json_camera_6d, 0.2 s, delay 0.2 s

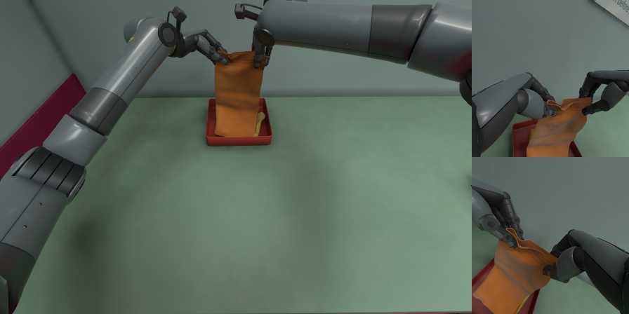R 59 -276 630, -14 60 79, 1 -80 60, 0, tips 16 35 124, 24 50 125, 6 50 125, -13 48 121. L -35 -285 633, 79 40 46, -6 80 -60, 0, tips 16 -40 125, 24 -52 126, 6 -53 126, -13 -48 121. Base. Head 0 49. Camera 536, 0 -66 -75
{"right": {"position": [0.059, -0.276, 0.630], "rotation": [-0.991, -0.091, -0.101, 0.011, -0.797, 0.603], "gripper": 0.000, "thumb": [0.016, 0.035, 0.124], "index": [0.024, 0.050, 0.125], "middle": [0.006, 0.050, 0.125], "ring": [-0.013, 0.048, 0.121]}, "left": {"position": [-0.035, -0.285, 0.633], "rotation": [0.609, -0.448, -0.655, -0.057, 0.799, -0.599], "gripper": 0.000, "thumb": [0.016, -0.040, 0.125], "index": [0.024, -0.052, 0.126], "middle": [0.006, -0.053, 0.126], "ring": [-0.013, -0.048, 0.121]}, "base": [0.000, 0.000, 0.000], "head": [-0.001, 0.849]}

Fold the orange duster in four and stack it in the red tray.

{"right": {"position": [0.059, -0.277, 0.630], "rotation": [-0.991, -0.091, -0.101, 0.011, -0.797, 0.603], "gripper": 0.000, "thumb": [0.019, 0.058, 0.115], "index": [0.023, 0.037, 0.119], "middle": [0.006, 0.042, 0.121], "ring": [-0.012, 0.048, 0.121]}, "left": {"position": [-0.036, -0.284, 0.634], "rotation": [0.610, -0.447, -0.655, -0.057, 0.799, -0.598], "gripper": 0.000, "thumb": [0.019, -0.065, 0.114], "index": [0.023, -0.037, 0.119], "middle": [0.006, -0.044, 0.121], "ring": [-0.013, -0.048, 0.121]}, "base": [0.000, 0.000, 0.000], "head": [-0.001, 0.850]}
